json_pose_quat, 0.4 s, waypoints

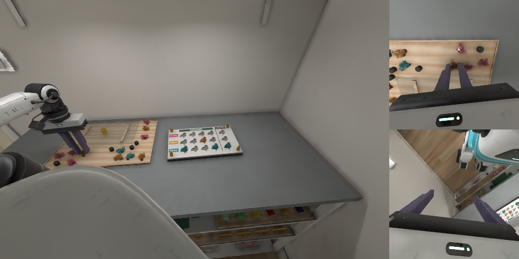R 292 -231 383, 0 0 -100, 0 100 0, 128. L 119 699 25, -1 0 -100, -83 56 1, 23. Base. Head 43 39. Camera 133 58 485, 57 53 -63, 68 -73 0
{"right": {"position": [0.292, -0.231, 0.383], "rotation": [0.000, 0.001, 1.000, 0.000], "gripper": 0.128}, "left": {"position": [0.119, 0.699, 0.025], "rotation": [0.003, 0.470, -0.882, -0.003], "gripper": 0.023}, "base": [0.000, 0.000, 0.000], "head": [0.750, 0.681]}

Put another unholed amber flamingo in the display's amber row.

{"left": {"position": [0.119, 0.699, 0.039], "gripper": 0.000}}
